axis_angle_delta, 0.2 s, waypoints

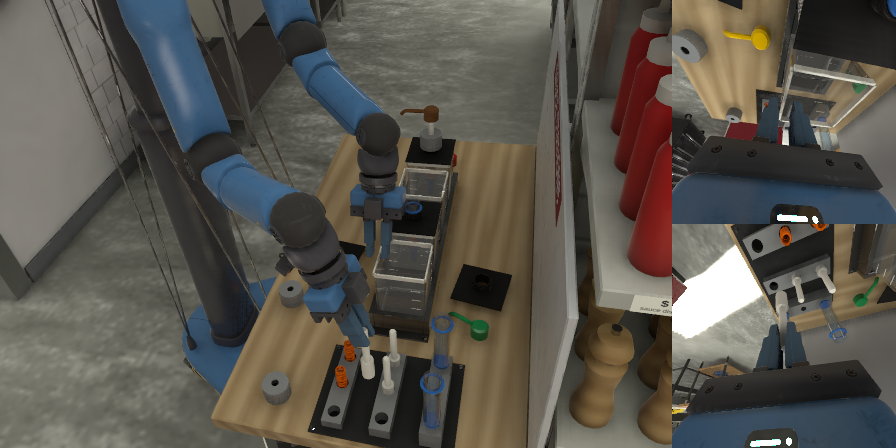R 476 -510 215, 34 -6 -94, 15 99 -1, 11. L 447 -267 162, 2 -34 -94, 100 0 2, 19. Base. Camera 656 -1042 920, -26 71 -65, 96 26 -10

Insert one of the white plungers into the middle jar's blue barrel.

right position: -0.7 9.6 6.2; rotation: 0.06 0.01 1.00 6.5; gripper: 0.0
left position: -1.7 5.2 3.4; rotation: 0.07 0.04 1.00 11.0; gripper: 5.9
base: 0.0 0.0 0.0
